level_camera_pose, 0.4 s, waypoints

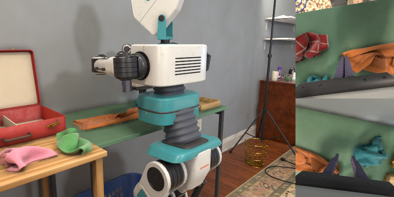R -126 284 1639, 1 100 0, 71 -1 70, 50. L -30 373 1504, 0 100 0, -73 0 -68, 3. Base. Camera 421, 0 20 98, 100 0 0
R468571660501600500571499570050 L493593626500600500427500432003 B500500500

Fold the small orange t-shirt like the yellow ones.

R467572659501600500572499569050 L493593626500600501427501432003
